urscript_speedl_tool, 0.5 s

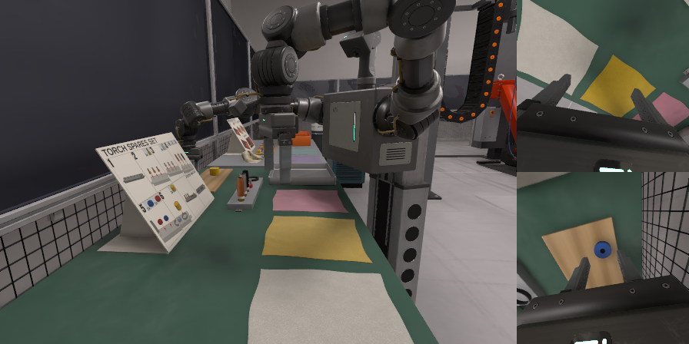R -306 285 1193, 0 100 0, -99 0 11, 50. L 35 133 584, 0 100 0, -22 0 98, 110. Base. Camera 349, -1 23 97, 100 3 0

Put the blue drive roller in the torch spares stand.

speedl(in_tool([-0.001, 0.001, 0.073, 0.00, 0.00, -0.01]), a=5) # right
rq_move(140) # right
speedl(in_tool([0.000, 0.000, 0.000, 0.00, 0.00, 0.00]), a=5) # left
rq_move(0) # left
set_base([0.000, 0.000, 0.000])
